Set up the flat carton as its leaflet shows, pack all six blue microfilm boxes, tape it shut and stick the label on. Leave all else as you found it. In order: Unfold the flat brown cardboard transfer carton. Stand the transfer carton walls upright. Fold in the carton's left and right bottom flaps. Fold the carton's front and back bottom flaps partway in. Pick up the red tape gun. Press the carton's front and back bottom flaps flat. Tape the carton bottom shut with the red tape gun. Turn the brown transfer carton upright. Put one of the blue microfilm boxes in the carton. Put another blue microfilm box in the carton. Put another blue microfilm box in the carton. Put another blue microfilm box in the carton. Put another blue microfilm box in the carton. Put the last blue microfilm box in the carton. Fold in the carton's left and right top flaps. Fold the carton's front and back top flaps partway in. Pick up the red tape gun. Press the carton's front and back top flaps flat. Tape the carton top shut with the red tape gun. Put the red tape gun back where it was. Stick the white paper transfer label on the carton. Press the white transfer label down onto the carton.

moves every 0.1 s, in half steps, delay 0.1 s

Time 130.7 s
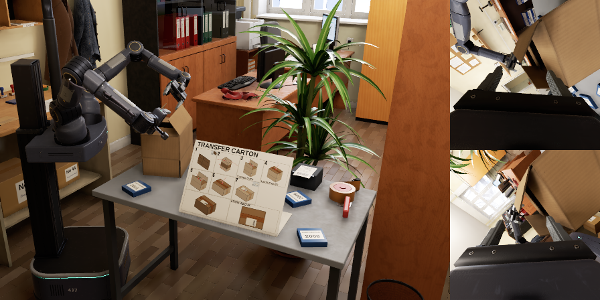C522 R433660734521527594440579491077e360594682 L434660811480527406560580510088e377610885

R483518451497526523500 L458492516502522483500
R483522451496526526500 L454494515504524481500
R483522453495526524500 L454498515504524481500
R483522453495526524500 L458500516504524481500
R483522453495526524500 L458500516504524483500
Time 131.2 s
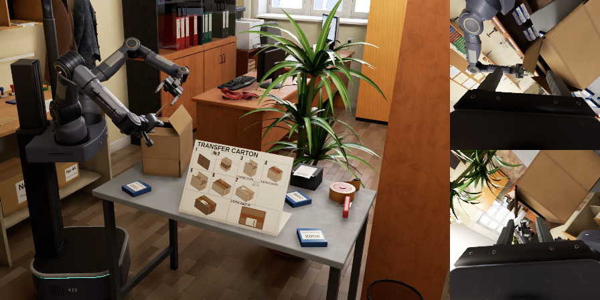C522 R430664722533535587425566502042e353589683 L424658815468533411571570501088e373606886

R483522453495526524500 L461500517504522483500
R483522451496528526500 L461502519504522481500
R483522451496528526500 L461502519506524480500e487492505
R481522451495526524500 L466502520506524480500e489492505
R481522451495524524500 L468504524504524483500
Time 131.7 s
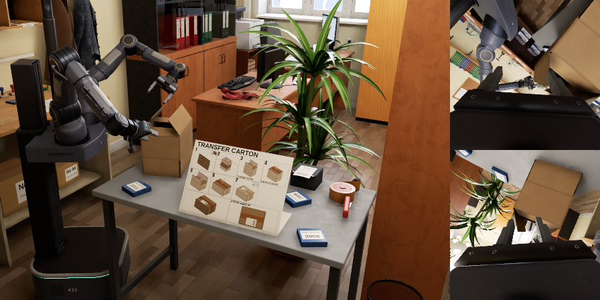C522 R425671707546549574414545523042e349585686 L413658821456545422582555485088e369602887

R483522451495526524500 L470504523504524483500
R483522451495526524500 L473504525504522481500
R481520453495526524500 L475502524504522481500
R479522451495526524500 L475504524504524481500
R479522451495526524500 L479504525504524483500
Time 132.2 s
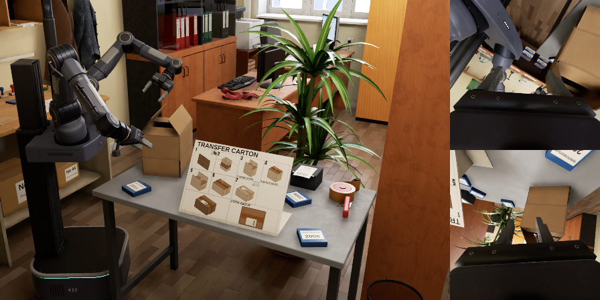C522 R421677693549563560414526543042e346583688 L405659827449556435586541468088e365598887

R480522449496528526500 L481504527504524481500
R481520451495526524500 L483504526504522481500
R478522450495526524500 L483504526506522482500
R476522450496526526500 L486502528506524482500
R477522452496526526500 L490502527504524481500
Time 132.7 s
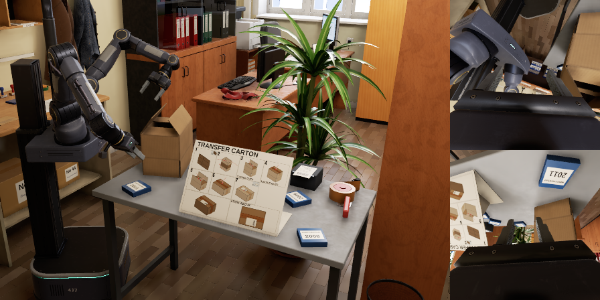C522 R415683679546576545423509563042e347582689 L401660834447568449583528451088e361595886

R479520451495526524500 L492502527504522481500
R477520452495526524500 L494502528504522481500
R477520452495526524500 L498502527504524481500
R477520452495526524500 L499502525506524480500
R476520450495526524500 L499500525506522480500
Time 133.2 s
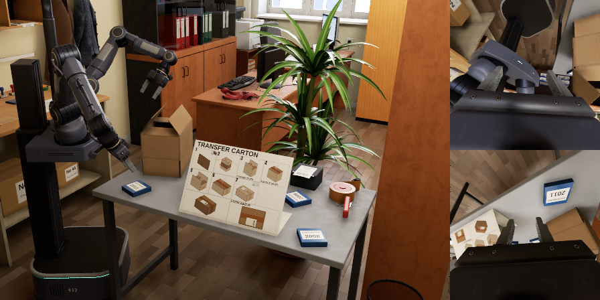C522 R409689665536588531441496580042e350583689 L399661841451579463574515434088e357591886

R475520452495526524500 L501498524504522483500e486494503
R475520452496528526500 L504498526504524483500e488496503
R477520452496526526500 L506496525504524481500e485494499
R477520452495526524500 L507494523504522481500
R475518452495526524500 L509494521504522481500
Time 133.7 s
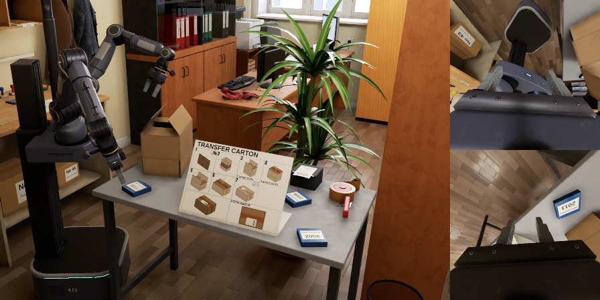C522 R403695652521596520465488593042e357587688 L401661848459589477559506420088e352589885

R475518452495526524500 L511494520504522481500
R475518452495526524500 L515492519506524480500
R476518456495526524500 L515492519506522482500
R473518455496526526500 L516490517504522483500
R473518455495526524500 L518488514504522481500
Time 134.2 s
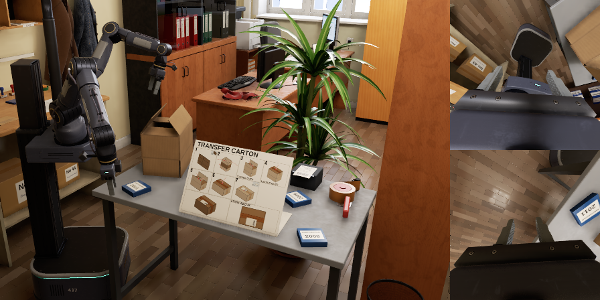C522 R397701638502599513493487599042e366595686 L405659853472596489541501409088e348586884

R473516455495526524500 L518488514504524481500
R475516454495526524500 L518486514504524481500
R475518454495526524500 L519486512504522483500
R474516457495526524500 L519484510504520483500
R474516457495524524500 L520484508504520483500
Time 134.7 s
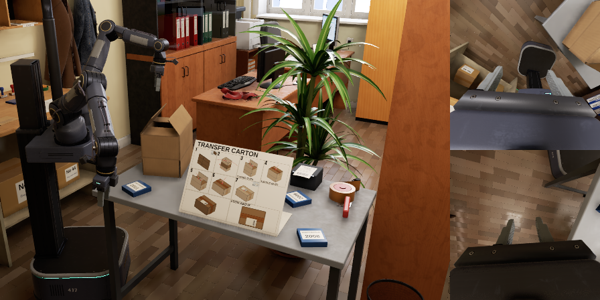C522 R390706625482598511520493598042e375608681 L410656857488599497519499402088e344583883

R480512466496520519500 L516484507503518485500
R484510475497516515500 L512488506502514489500
R491504488498508509500 L505494505501506494500
hold
hold
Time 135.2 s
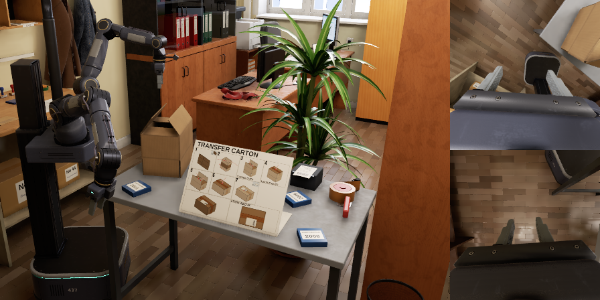C522 R386709617468594513537500593042e379622676 L415652858500600500505500400088e341581882

hold
hold
hold
L497500503
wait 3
B498498502
B493493507
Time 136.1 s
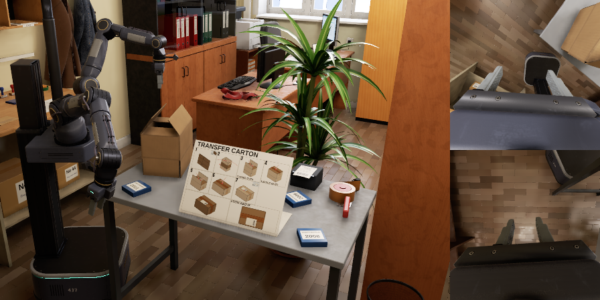C522 R386709617468594512537500593042e379622676 L415653858500600500506500400088e341581882

B486485514
B478477522
B472470529
B467465534
B463459540
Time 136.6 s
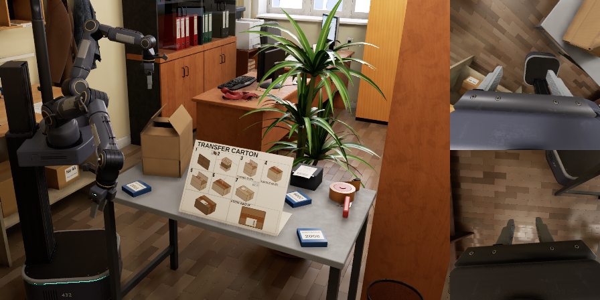C522 R389709611467594510529500596042e377621671 L398653854500600500514500401088e326581873

B460456543
B457453545
B456452546
B457452546
B458453545
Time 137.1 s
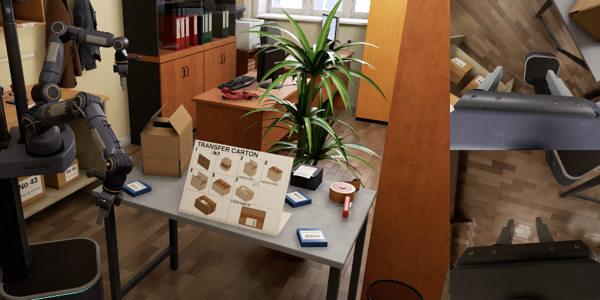C522 R396709601466594505515500599042e375622657 L368652843500600500529500404088e291581848

B460455543
B464460539
B468466533
B475473526
B481480520
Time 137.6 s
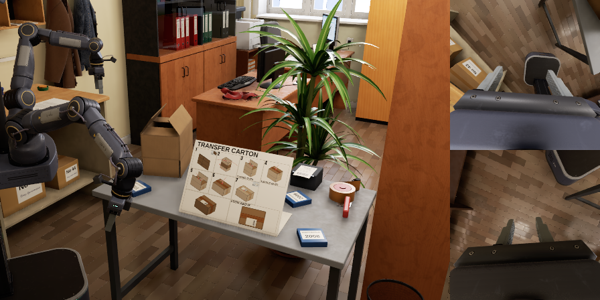C522 R405709591466594500499500600042e376622644 L340652826500600500543500410088e263581820

B488488513
B495495506
B499497502
B499494504
B499489507
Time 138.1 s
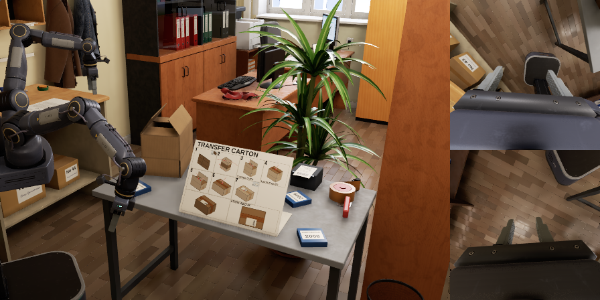C522 R408709590466594498495501600042e376622640 L333653821500600500547500412088e256581812

B498484511
B498479514
B497475517
B497471519
B497467523
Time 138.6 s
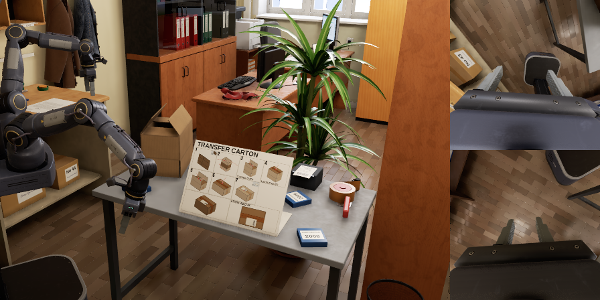C522 R418709587466594496489500599042e383622636 L331653814500600500551500414088e255581802

B497462526
B496458529
B495454531
B495452533
B496449535
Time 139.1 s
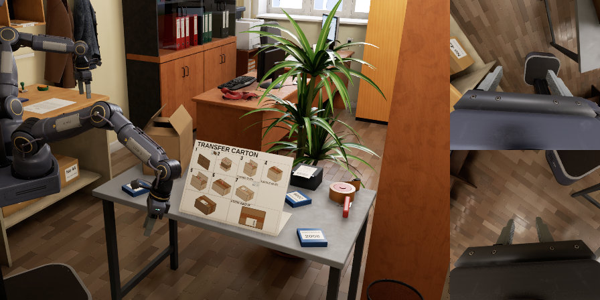C522 R440709583466594492479500598042e399622629 L329653800500600500560500420088e254581780

B496444539
B495442540
B495440541
B495436544
B495435545
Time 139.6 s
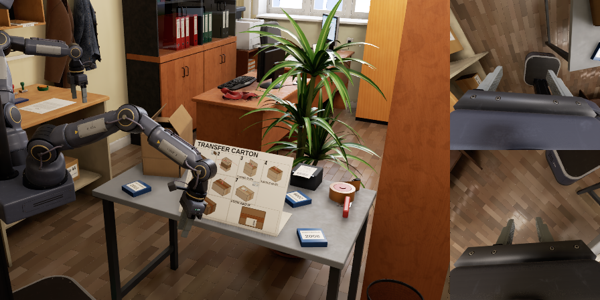C522 R471709582468594487464500593042e423622621 L328653779500600500572500431088e258581750

B494432546
B494432546
B495430549
B495428550
B494427550
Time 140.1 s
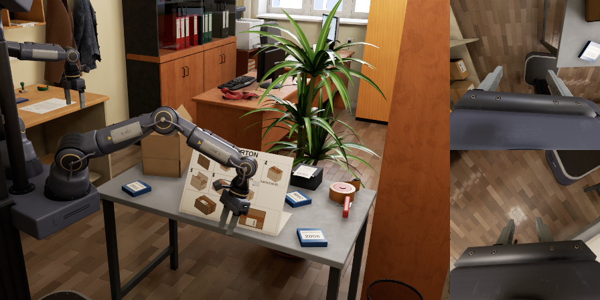C522 R508709587471594482448500585042e453622617 L331653755500600500584500445088e267581713

B494427550
B495427550
B495427550
B494427550
B494426551
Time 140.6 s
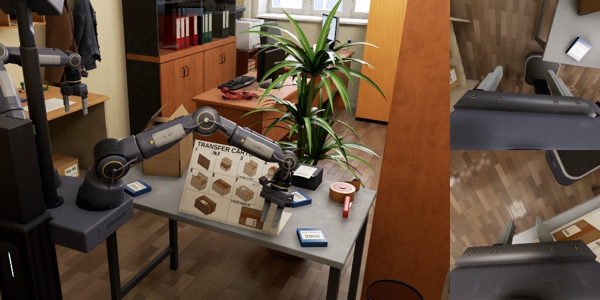C522 R545709600475594476432500573042e486622618 L340653730500600500593500462088e285581677

B495428549
B495430547
B494432547
B495434546
B495434545
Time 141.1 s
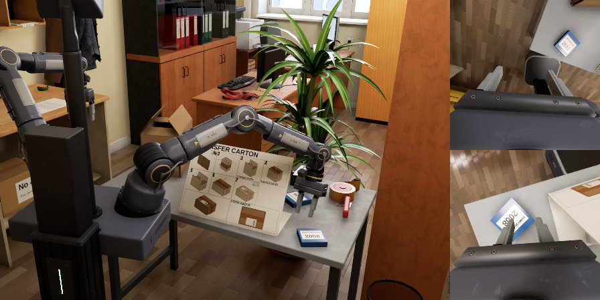C522 R579709619480594472420500559042e517622626 L352653708500600500598500480088e308581646

B495437543
B495440541
B495443539
B495444538
B495448536
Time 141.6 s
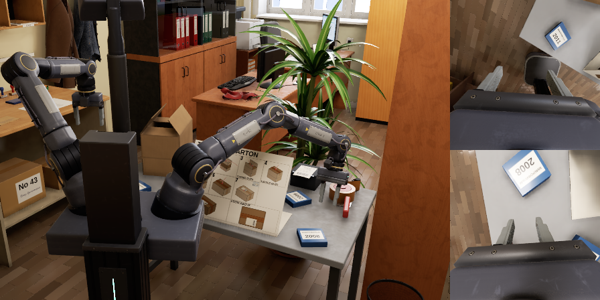C522 R602709637484594469412500547042e542622637 L365653693500600500600500495088e334581622

B496453533
B496456530
B496459528
B496464525
B497468522
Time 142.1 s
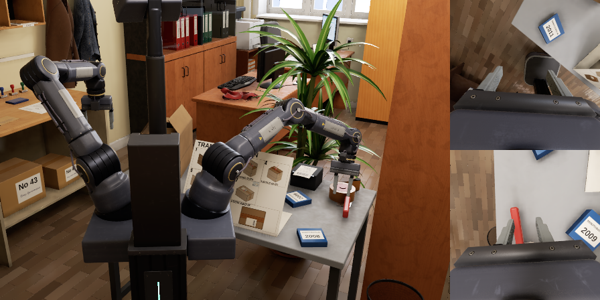C522 R621709658488594468406500535042e560622648 L379653681500600500600500508088e355581607

B497472520
B498476517
B498481513
B498484510
B499489507
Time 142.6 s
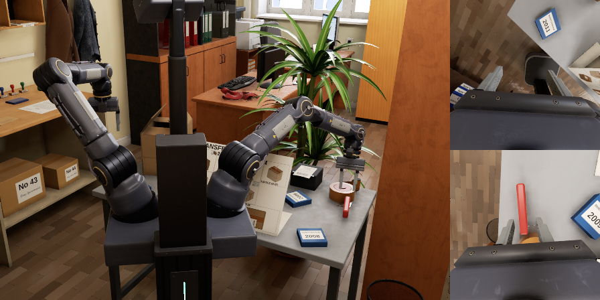C522 R629709669490594467404500528042e570622656 L385653675500600500599500515088e368581600

B499494504
hold
hold
hold
hold
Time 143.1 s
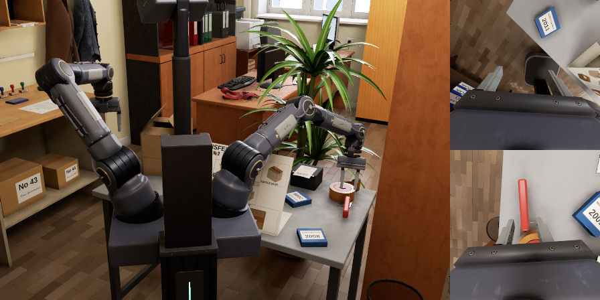C522 R630709670491594467404500527042e572622657 L386653674500600500599500516088e371581599

R502482491
R501470487
R500492490
R499520494
R500520498
